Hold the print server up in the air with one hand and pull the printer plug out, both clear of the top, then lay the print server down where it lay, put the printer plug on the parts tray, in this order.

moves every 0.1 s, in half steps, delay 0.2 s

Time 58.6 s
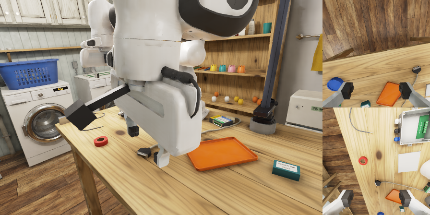C519 R437527446500600493580505559080e542431483 L488538316488599502445492583080e606454341

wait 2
R501500497500498500500
R504498494500496500500
R508496491500494500500
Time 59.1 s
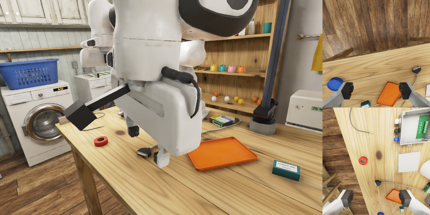C519 R437527446500600493580505560080e542431483 L488538316488599502445492583080e606454341

R511496488502490499500e503502516
R514496485502486499500e501502523
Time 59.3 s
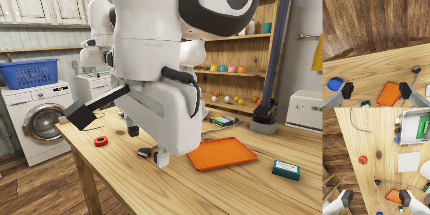C519 R438527445500600493578504562080e543431484 L488538316488599502445492583080e606454341

R517494482500484500500e504504524
R520492479500482500500e504504524
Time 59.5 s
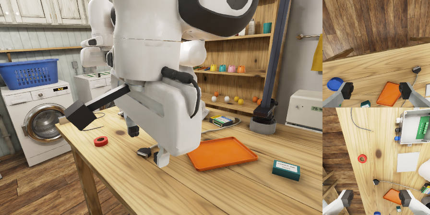C519 R439527444501600493575504566080e543432486 L488538316488599502445492583080e606454341

R524492476502480499500e501504529
R526492475502478499500e498504532
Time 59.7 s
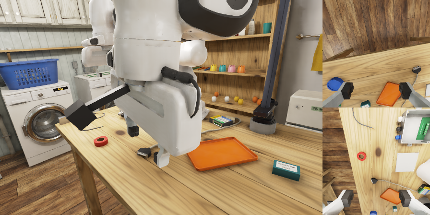C519 R442526441501600494569504572080e544432489 L488538316488599502445492583080e606454341

R529492474502474499500e497506537
R533494471501472497500e492508540
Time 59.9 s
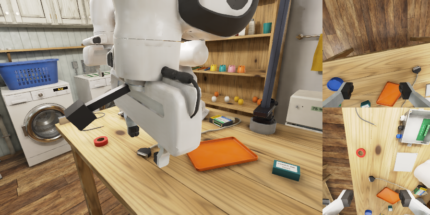C519 R444525438502600495564503576080e544433493 L488538316488599502445492583080e606454341

R536494469501470497500e489508544
R539496471501468497500e483510545
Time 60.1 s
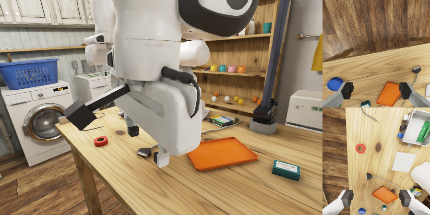C519 R448524435503600496556502583080e543433497 L488538316488599502445492583080e606454341

R541498470501466497500e478512549
R543500471501464496500e470512550
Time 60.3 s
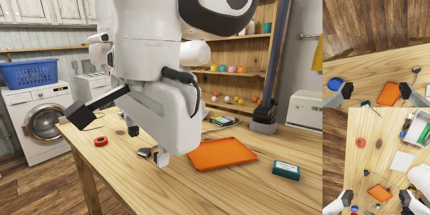C519 R452523432504600497545501589080e541435502 L488538316488599502445492583080e606454341

R547502470501462496500e461514550
R547506470503460495500e453516549
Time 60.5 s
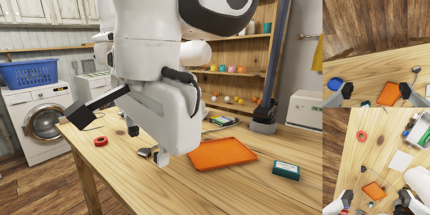C519 R457524429505600498532500595080e538436508 L488538316488599502445492583080e606454341

R550508473503458495500e443518546
R552512473502458493500e438520543
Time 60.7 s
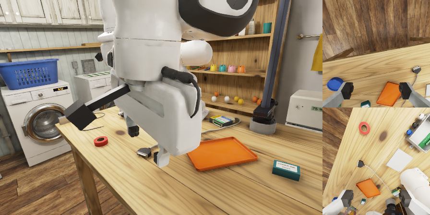C519 R464524425508600500513499599080e533438513 L488538316488599502445492583080e606454341

R555516474502456493500e430522537
R557520475504454492500e421524529
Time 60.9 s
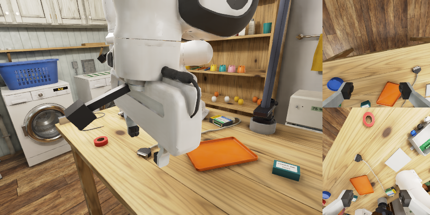C519 R470526422510599503496498600080e526440518 L488538316488599502445492583080e606454341

R558522477504454492500e415526523
R558526479506454492500e409528512
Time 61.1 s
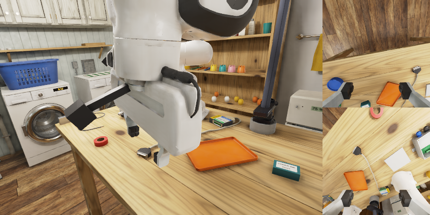C519 R476528419511599506478496597080e518443522 L488538316488599502445492583080e606454341

R561528480506452492500e406530503
R563532482506452492500e405532491
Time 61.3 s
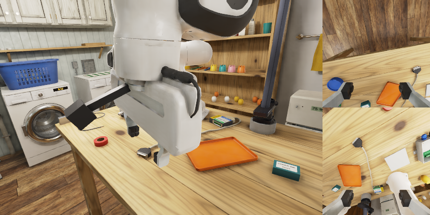C519 R483531417513599511460495592080e508446523 L488538316488599502445492583080e606454341

R565536486508452491500e403534481
R566538489508450491500e404534470
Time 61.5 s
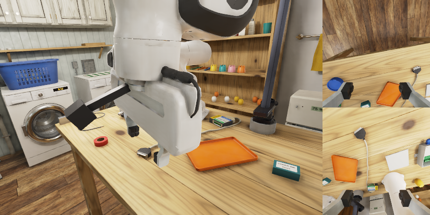C519 R490535415513598515444495582080e497449523 L488538316488599502445492583080e606454341

R567540491508450493500e409536458
R566542496508452493500e412536448
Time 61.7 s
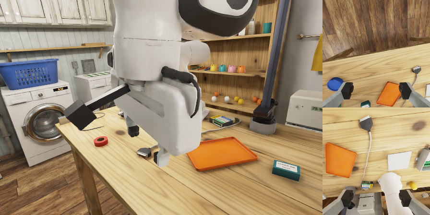C519 R497539414513597521428494570080e487453519 L488538316488599502445492583080e606454341

R567542500510452493500e418538440
R566542504510452493500e426538433
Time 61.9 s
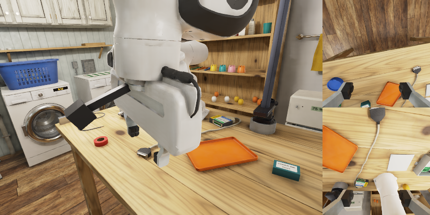C519 R504544414511596527417494555080e477457514 L488538316488599502445492583080e606454341

R563542507509454495500e434536426
R562542510509454495500e442538424
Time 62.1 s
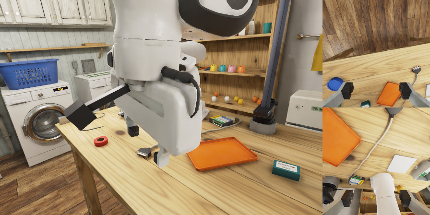C519 R510548414508595531410494542080e469461506 L488538316488599502445492583080e606454341

R561540514509456495500e451538419
R558538517510458497500e460536420
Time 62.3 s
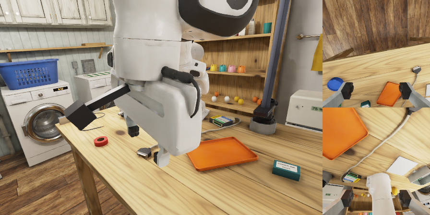C519 R518554416503593537402495521080e462465497 L488538316488599502445492583080e606454341

R553538521510460497500e468534420
R549536522510462497500e476532424
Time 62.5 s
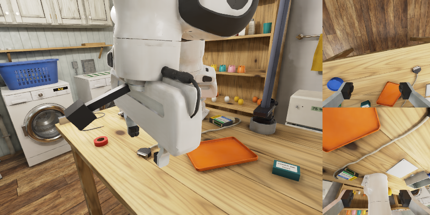C519 R525558418497591541400495505080e458469488 L488538316488599502445492583080e606454341

R545532523508464498500e483532428
R540530525508466498500e487530433
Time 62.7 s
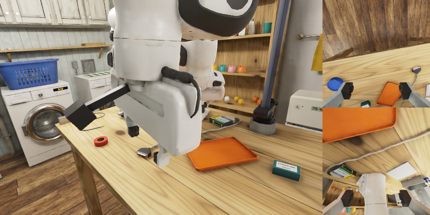C519 R529561420494590543400496494080e455473479 L488538316488599502445492583080e606454341

R535526524508470498500e493526437
R531524524506472500500e496524442
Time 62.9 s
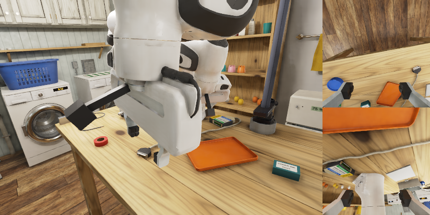C519 R534565423487588545403498477080e454476472 L488538316488599502445492583080e606454341

R526522523504476501500e501522449
R523518520504480499500e501518458
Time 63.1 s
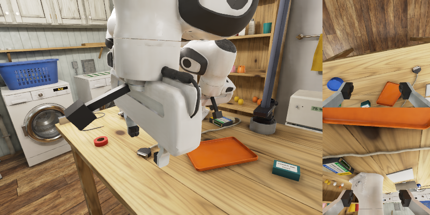C519 R537567425484587546405498469080e453479465 L488538316488599502445492583080e606454341

R518514515504482499500e502516466
R514512512504486499500e503512472
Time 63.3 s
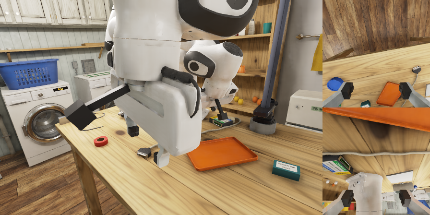C519 R540570428479587546408499460080e453480460 L488538316488599502445492583080e606454341

R510508512502490499500e503508478
R506504506502494499500e502506487
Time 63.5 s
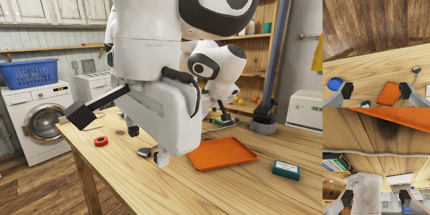C519 R541571429477586546410500455080e454482456 L488538316488599502445492583080e606454341

R503502503e500504494
R501502502500500500500
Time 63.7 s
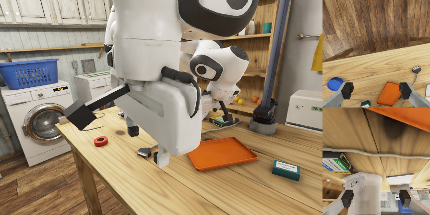C519 R541571430476586546411500454080e454483455 L488538316488599502445492583080e606454341

R500500500
hold
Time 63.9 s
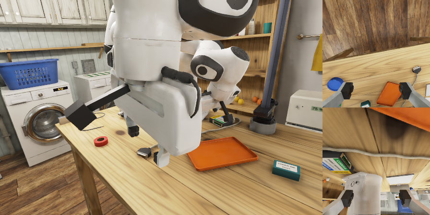C519 R542572430476586546411500454080e454483455 L488538316488599502445492583080e606454341

hold
Re506484500
Re523448501
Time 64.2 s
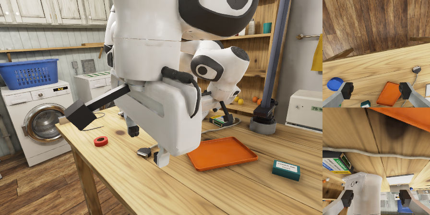C519 R542571430476586546411500454080e454483455 L488538316488599502445492583080e606454341

Re538422500
R500500500e545418504
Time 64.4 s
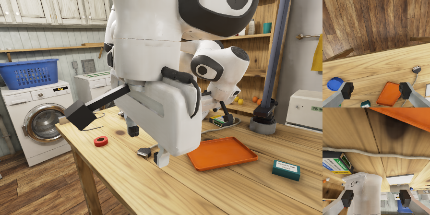C519 R542571430476586546411500454080e456477455 L488538316488599502445492583080e606454341

Re551420507
Re555424508
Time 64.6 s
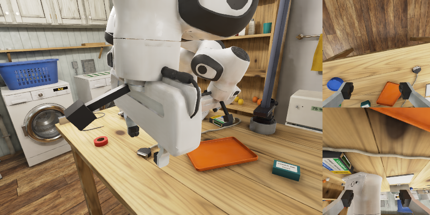C519 R542571430476586546411500454080e461468455 L488538316488599502445492583080e606454341

Re558430511
Re561434512
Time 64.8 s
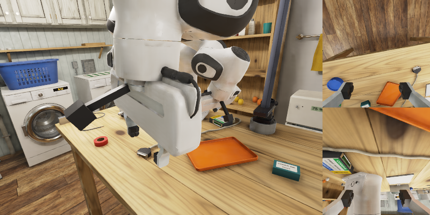C519 R542571430476586546411500454080e468460455 L488538316488599502445492583080e606454341

R510504512e549454503
R524512530500500500500
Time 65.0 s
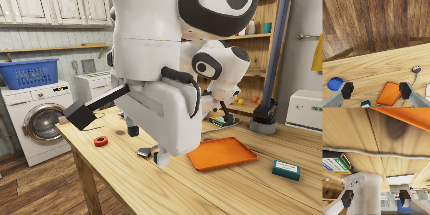C519 R542572430476586546411500454080e474453456 L488538316488599502445492583080e606454341

R536516541
R536516541
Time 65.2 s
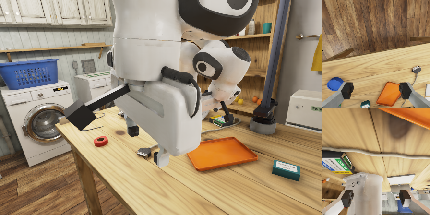C519 R545573434476585546411500453080e478450455 L488538316488599502445492583080e606454341

R527512531e527488481
hold
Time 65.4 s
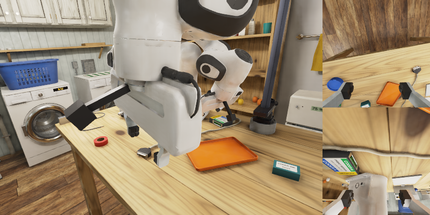C519 R548575438475585546412500453080e481449451 L488538316488599502445492583080e606454341

hold
hold
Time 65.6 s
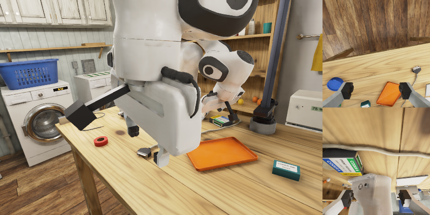C519 R550575439475585546412499453080e483448450 L488538316488599502445492583080e606454341

hold
Re521484506
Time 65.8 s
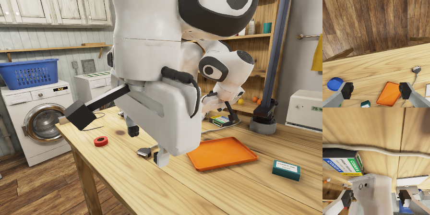C519 R550575439476586546411500453080e483448451 L488538316488599502445492583080e606454341

Re553462515
R500500500e572452521
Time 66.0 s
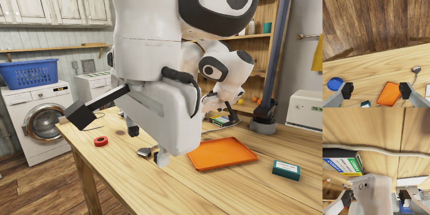C519 R550575439476586546412500453080e485447451 L488538316488599502445492583080e606454341

Re575456524
Re571462525
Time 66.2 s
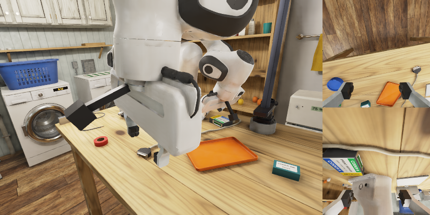C519 R550575439476586546412500453080e493441453 L488538316488599502445492583080e606454341

Re567470525
Re560476525
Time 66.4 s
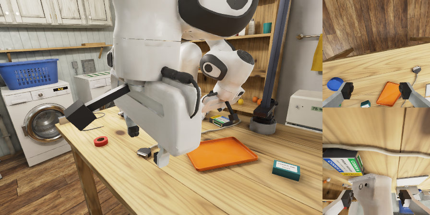C519 R550575439476586546412500453080e501437456 L488538316488599502445492583080e606454341

Re556480524
Re549484522
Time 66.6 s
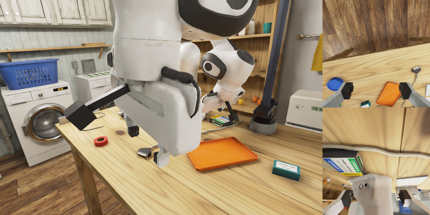C519 R550575439476586546412500453080e507434459 L488538316488599502445492583080e606454341

Re544488519
Re540490519
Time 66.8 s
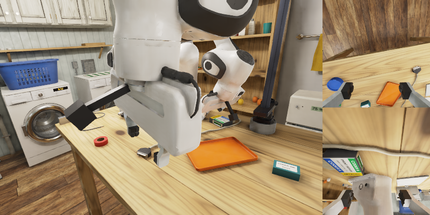C519 R550575439476586546411500453080e513433461 L488538316488599502445492583080e606454341

Re535492516
Re530494516
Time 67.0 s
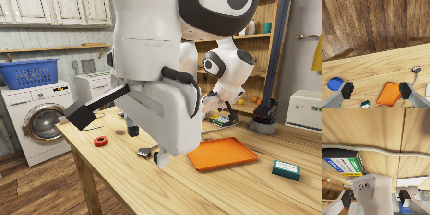C519 R550575439476586546411500453080e517432463 L488538316488599502445492583080e606454341

Re528496514
Re525496513
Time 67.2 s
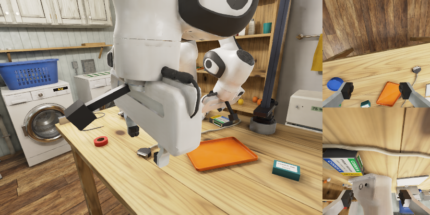C519 R550575439476586546411500454080e521431465 L488538316488599502445492583080e606454341

Re523498512
Re520498510
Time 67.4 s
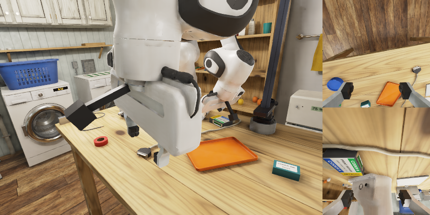C519 R550575439476586546411500454080e524431467 L488538316488599502445492583080e606454341

Re518498511
Re518498509
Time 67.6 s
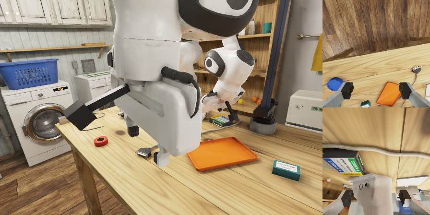C519 R550575439476586546411500454080e526430468 L488538316488599502445492583080e606454341

Re518500509
Re516500510
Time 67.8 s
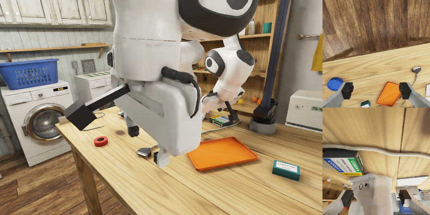C519 R550575439476586546411500454080e528430469 L488538316488599502445492583080e606454341

Re516500510
Re516500510
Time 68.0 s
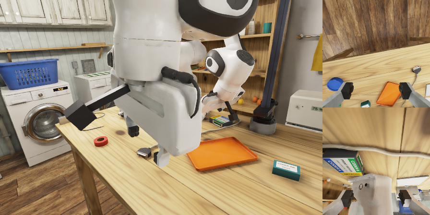C519 R550575439476586546411500454080e530430470 L488538316488599502445492583080e606454341

Re516500510
Re516500510
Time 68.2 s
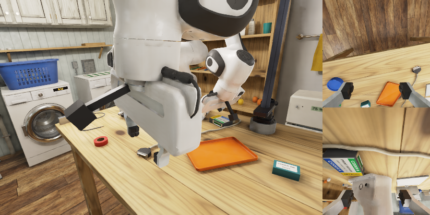C519 R550575439476586546411500454080e531430471 L488538316488599502445492583080e606454341

Re516500512
Re516500512
